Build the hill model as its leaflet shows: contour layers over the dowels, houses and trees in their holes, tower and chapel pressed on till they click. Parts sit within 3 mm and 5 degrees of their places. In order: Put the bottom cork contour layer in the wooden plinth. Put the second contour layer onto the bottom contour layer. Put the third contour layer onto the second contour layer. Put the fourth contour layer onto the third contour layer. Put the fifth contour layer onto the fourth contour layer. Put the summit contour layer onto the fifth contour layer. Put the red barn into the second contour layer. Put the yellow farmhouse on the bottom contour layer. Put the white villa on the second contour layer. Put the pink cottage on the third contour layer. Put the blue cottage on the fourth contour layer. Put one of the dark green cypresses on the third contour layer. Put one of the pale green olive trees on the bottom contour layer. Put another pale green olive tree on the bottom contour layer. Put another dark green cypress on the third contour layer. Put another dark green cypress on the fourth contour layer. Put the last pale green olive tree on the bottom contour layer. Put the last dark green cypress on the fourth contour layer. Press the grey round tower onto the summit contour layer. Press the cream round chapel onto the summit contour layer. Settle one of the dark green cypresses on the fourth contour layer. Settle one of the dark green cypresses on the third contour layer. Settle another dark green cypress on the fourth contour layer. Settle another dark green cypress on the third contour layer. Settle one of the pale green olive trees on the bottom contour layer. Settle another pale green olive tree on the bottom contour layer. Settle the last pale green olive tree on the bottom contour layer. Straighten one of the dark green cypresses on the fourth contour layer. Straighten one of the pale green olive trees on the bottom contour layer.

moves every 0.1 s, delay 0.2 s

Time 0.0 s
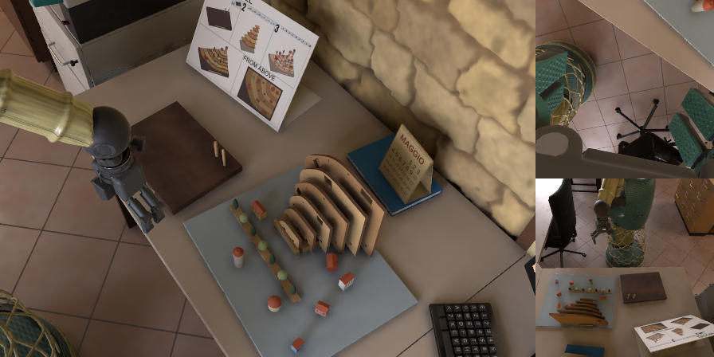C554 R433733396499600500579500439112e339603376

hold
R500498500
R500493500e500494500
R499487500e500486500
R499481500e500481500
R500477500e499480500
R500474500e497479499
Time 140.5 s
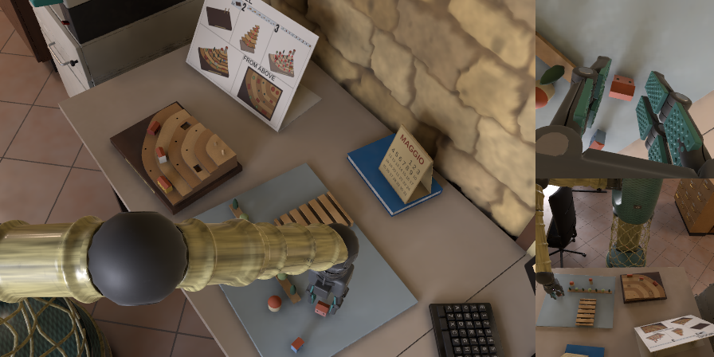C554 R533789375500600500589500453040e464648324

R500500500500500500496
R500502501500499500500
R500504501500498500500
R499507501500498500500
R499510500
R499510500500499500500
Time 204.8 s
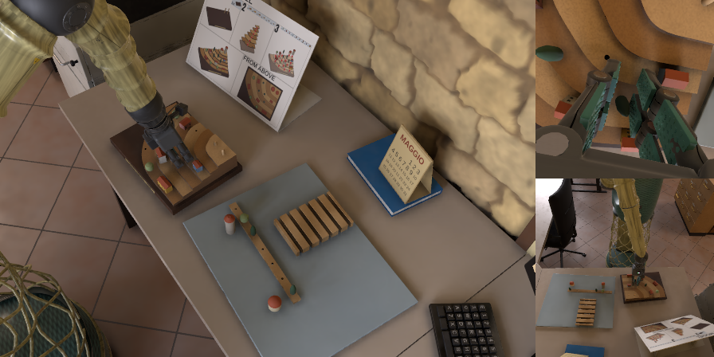C554 R442785471522597512553499415022e425620413

R500499499504500501500
R501499498505499501500
R500500498505499502500
R500500498503500502500
hold
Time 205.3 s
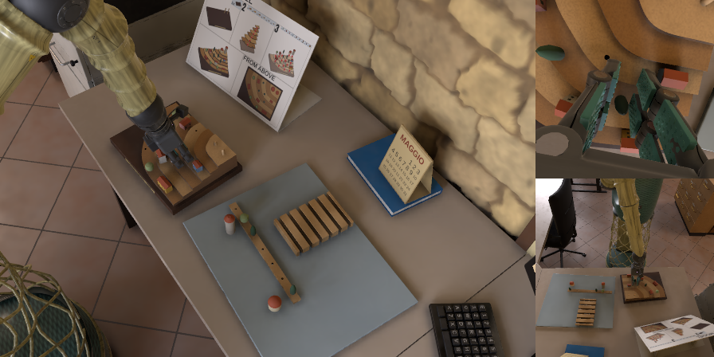C554 R442785471519596519553506416022e424619413

hold
R499500501500500500478
hold
hold
hold
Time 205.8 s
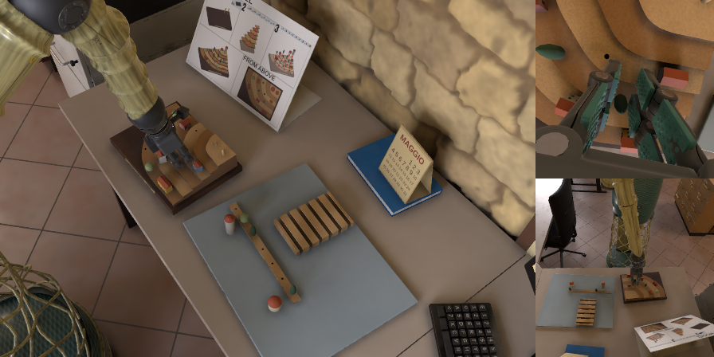C554 R442785471518596520553507415013e425619412

hold
R500499501499500499500
R499499501498500498500
R499500501497500498500
R499500501497500499500
R499499501497500499500
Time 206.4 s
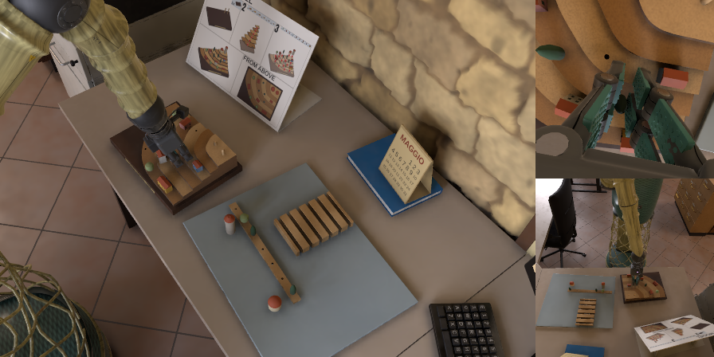C554 R442785471520596518553504415013e423619414

R499499501497500498500
hold
R500500500499500500510
R500500500500500500509
hold
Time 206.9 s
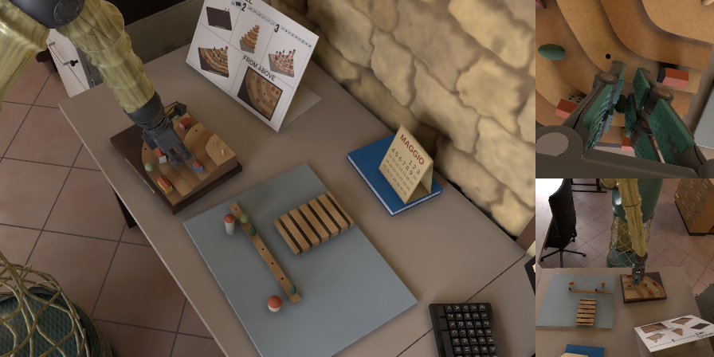C554 R441785471522597513553499415013e422619415

hold
hold
hold
R501500499
hold
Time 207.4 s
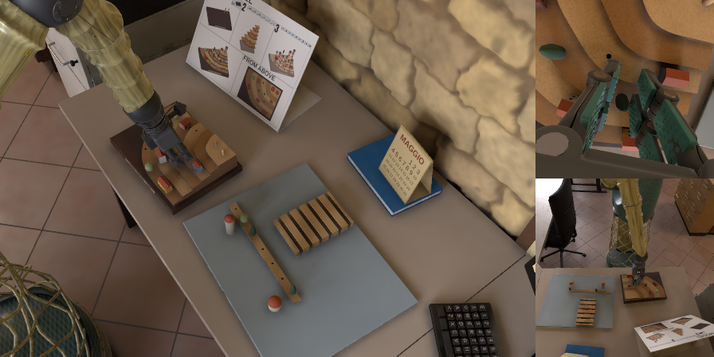C554 R441785471522597513553499415022e421619416

hold
R500496500
R500491500
R500486500
R499483500
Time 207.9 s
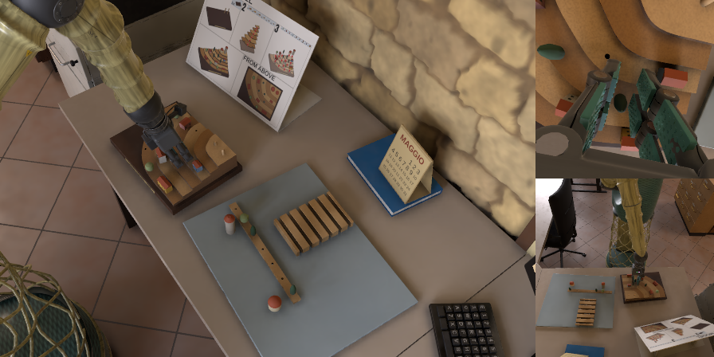C554 R441784471522597513553499415022e422617414

R500480500
R502480498500500500505
R508483492
R514487486e514494473
R523492478
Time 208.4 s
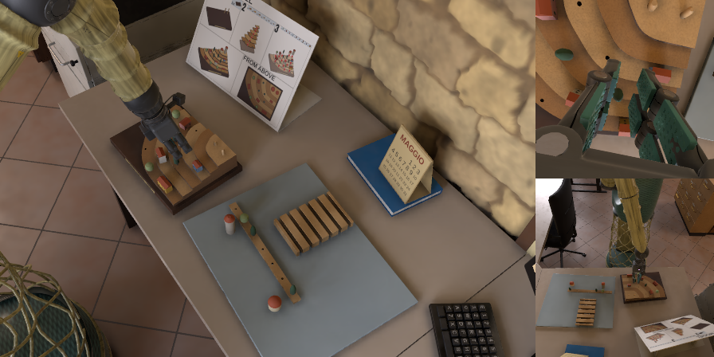C554 R442774470523597513553499415026e423611406

R530496471
R533498468e521501466
R534500467
R535501466
R535500466e520505462
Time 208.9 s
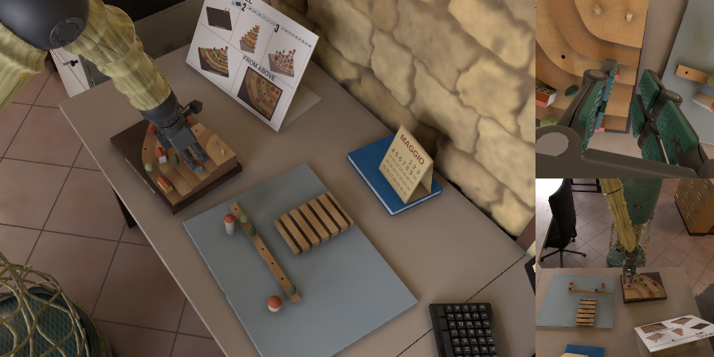C554 R457770457522597514553500415027e434610388

R535499466
R535500466
R534502467
R531504470e517511464
R527509474e516514470
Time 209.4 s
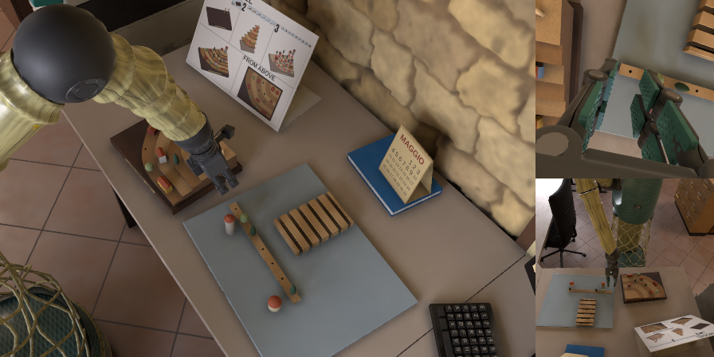C554 R479771436522597514553500415027e444614367

R524514477e513515481
R519517482e511514491
R514517487500500500500e509513497
R510515490
R507510492
